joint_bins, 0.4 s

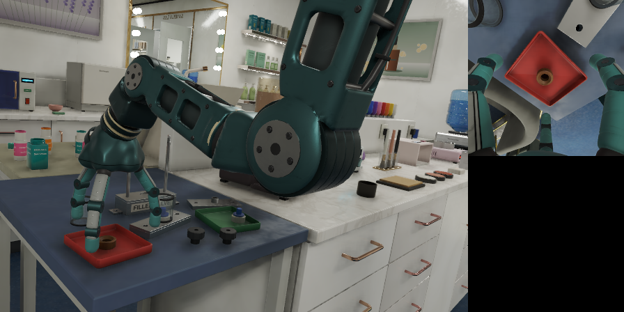R joints 27 5 103 10 -68 166, 439 -162 925, 0 0 -100, -98 22 0, 135, tips 0 -76 154, 66 38 154, -66 38 154. Torso joints 814. Camera 104 344 1160, 26 -95 -18, -95 -28 11

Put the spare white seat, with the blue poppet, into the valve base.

131 128 131 130 125 125 255 128 130 128 126 127 128 129 127 128 128
